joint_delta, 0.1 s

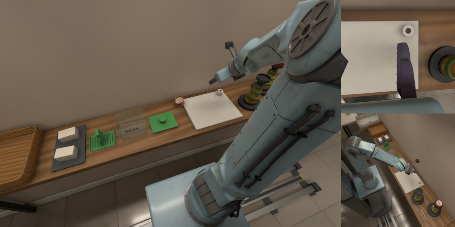R joints 86 7 50 124 28 24 95, 446 -239 182, 61 -10 -79, 14 -96 23, 69. Torso joints 471. Base. Camera 12 160 573, 60 -20 -78, -32 -95 0

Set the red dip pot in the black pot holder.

R468495538551567413479489
